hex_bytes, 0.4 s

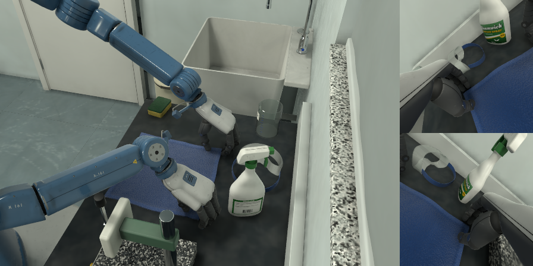R -13 933 676, -2 100 1, 96 2 -27, 39, tips 21 36 176, 29 97 178, 6 97 178, -18 98 173, -39 100 155. L 60 933 943, -2 100 0, -96 -2 28, 39, tips 22 -36 176, 29 -97 178, 6 -97 178, -17 -98 173, -39 -101 155. Camera 1775, 0 67 74, 100 0 0

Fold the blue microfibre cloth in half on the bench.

800800800800800800B2A8007F27FA8008008008008008008008008008008008008058157EB800800800B60800800800800800800800800800800800800800800800
